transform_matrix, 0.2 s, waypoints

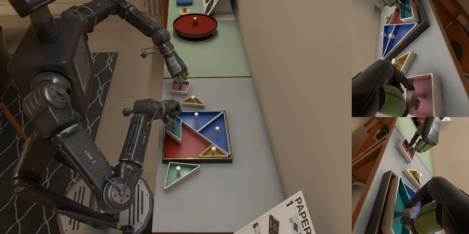R 392 -26 64, 37 1 -93, 32 94 13, 5, tips 15 31 124, 16 58 126, 7 45 63, -10 43 56, -22 42 51. L 438 239 41, 31 7 -95, -23 97 0, 5, tips 15 -32 125, 15 -61 126, 6 -43 74, -10 -40 66, -22 -39 60. Base. Camera 369 -861 912, 3 71 -70, 100 -7 -3
right matrix: -0.872 0.319 0.372 0.392 0.346 0.938 0.006 -0.026 -0.347 0.133 -0.928 0.064; gripper: 0.005; thumb: 0.015 0.031 0.124; index: 0.016 0.058 0.126; middle: 0.007 0.045 0.063; ring: -0.010 0.043 0.056; little: -0.022 0.042 0.051
left matrix: -0.923 -0.233 0.307 0.438 -0.221 0.972 0.075 0.239 -0.316 0.001 -0.949 0.041; gripper: 0.005; thumb: 0.015 -0.032 0.125; index: 0.015 -0.061 0.126; middle: 0.006 -0.043 0.074; ring: -0.010 -0.040 0.066; little: -0.022 -0.039 0.060
base: 0.000 0.000 0.000

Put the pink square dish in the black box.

right matrix: -0.872 0.319 0.371 0.391 0.346 0.938 0.005 -0.026 -0.347 0.133 -0.929 0.056; gripper: 0.000; thumb: 0.016 0.040 0.122; index: 0.017 0.049 0.123; ring: -0.010 0.043 0.055; little: -0.022 0.041 0.052
left matrix: -0.923 -0.233 0.306 0.438 -0.221 0.972 0.075 0.240 -0.315 0.001 -0.949 0.041; gripper: 0.001; thumb: 0.015 -0.035 0.124; index: 0.015 -0.058 0.125; little: -0.021 -0.039 0.060
